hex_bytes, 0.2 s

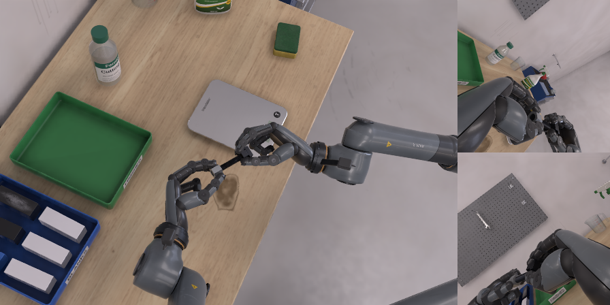R 108 967 472, -90 9 -44, -44 -24 86, 7, tips 17 37 123, 25 61 124, 6 61 124, -14 43 57. L 46 970 434, 83 -2 56, 55 -18 -82, 13, tips 17 -33 123, 25 -61 125, 6 -62 125, -14 -43 56. Camera 1223, 7 89 44, 100 -8 0

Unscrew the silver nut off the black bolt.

8008048048107F08D7FF08008008008008008008008008008008008008027FC8007ED7F68C8DB27EE8878278007C18118007A0826800800800
